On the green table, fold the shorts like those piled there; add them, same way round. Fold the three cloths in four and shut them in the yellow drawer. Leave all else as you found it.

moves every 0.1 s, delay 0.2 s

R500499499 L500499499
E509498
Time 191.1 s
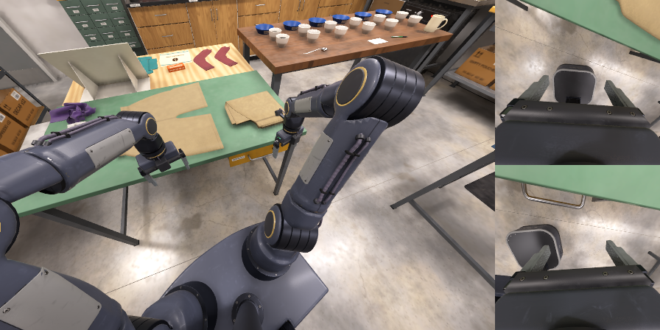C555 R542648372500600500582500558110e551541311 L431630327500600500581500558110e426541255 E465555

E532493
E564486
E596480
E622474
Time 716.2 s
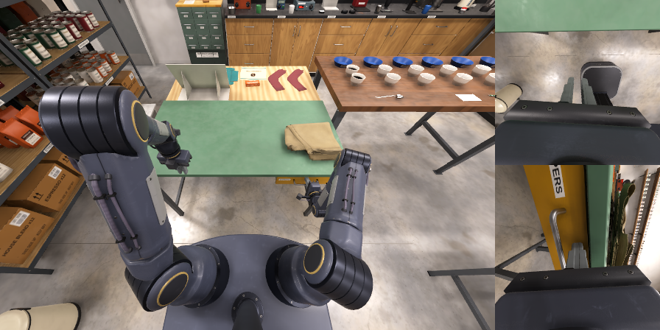C555 R586713372498534594501406534000e587616329 L429654345500600501600500490014e449540293 E500555

R500494478499500500500
R500494478499500500500
R500494478498500500510
R498491478495500501508
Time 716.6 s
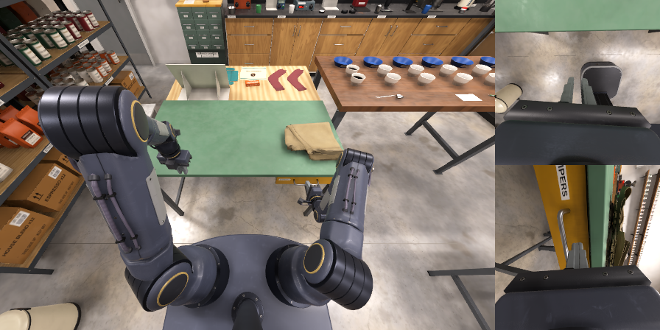C555 R586711365498536593501407536000e588614328 L429654345500600501600500490014e449540292 E500555

R497486479492501502518
R496481480488502503500
R495479481486503504530
R494477480485503505500
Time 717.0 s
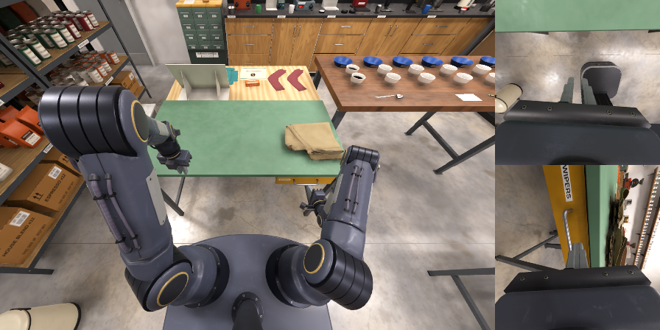C555 R585707355498543590503410543000e589608327 L429654345500600500600500490014e449540292 E500555

R494476480485503505525
R494476481485503504500
R494476482485503504506
R494476485485504504500
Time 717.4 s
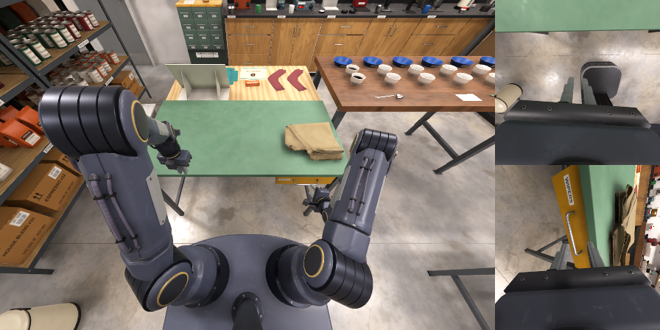C555 R583697347498561579511422561041e586587324 L429654345500600500600500490014e449540292 E500555

R493475490485506504507
R493475492485506503500
R493474492485506503506
R493475492485506504500
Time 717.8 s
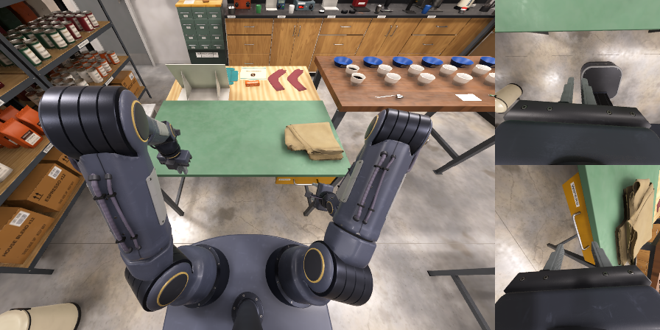C555 R581687341499577563520438576054e579564313 L429654345500600500600500490014e449540293 E500555

R494476492486505504500
R497485494491503502500
R499495497
hold
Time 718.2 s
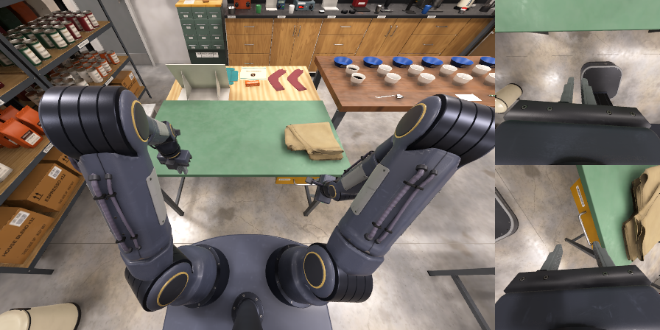C555 R577675337499590544531459585060e577545293 L429654345500600500600500490014e450541293 E500555

hold
hold
hold
R500500498
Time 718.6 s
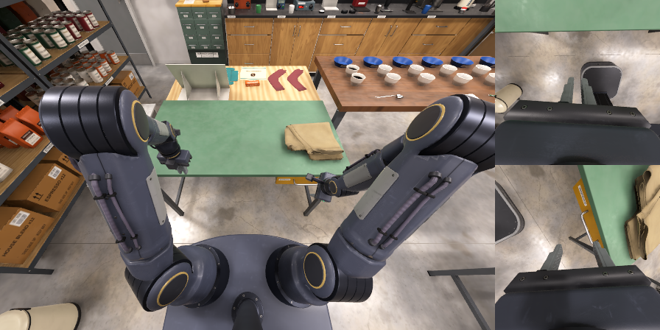C555 R577674337499591542532460586060e577545293 L429654345500600500600500490014e450541293 E500555

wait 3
L500499499500500500540
L500499499500500500540
L500500499500500500540
L499500499500500500540
L499499499500500500540
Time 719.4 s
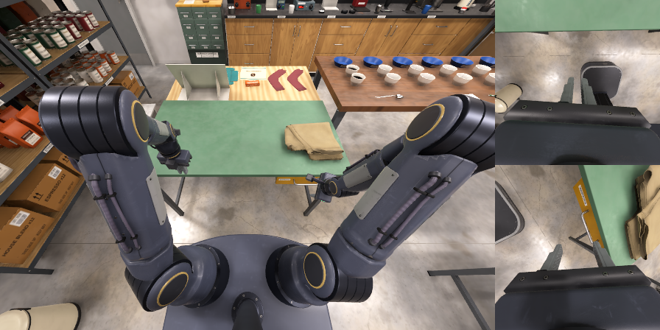C555 R577674337499591542532460586060e577545293 L430654345500600500600500490014e450540293 E500555

L500499499500500500528
hold
hold
hold
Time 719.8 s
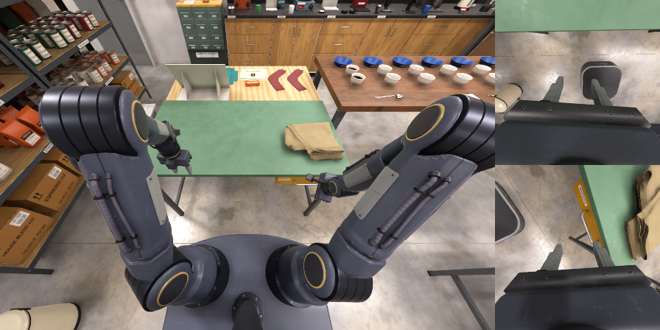C555 R577674337499591542532460586060e577545293 L429654345500600500600500490060e450541293 E500555

hold
hold
hold
hold
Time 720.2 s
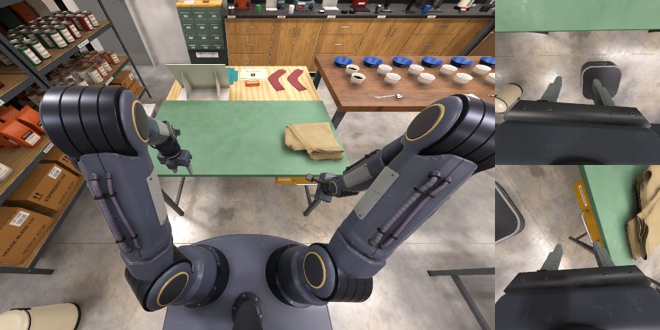C555 R577674337499591542532460586060e577545293 L430654345500600500600500490060e450541293 E500555

hold
hold
hold
hold
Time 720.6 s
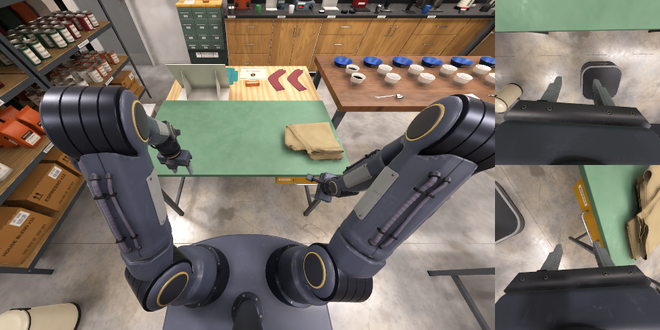C555 R577674337499591542532460586060e577545293 L430654345500600500600500490060e450541293 E500555

done
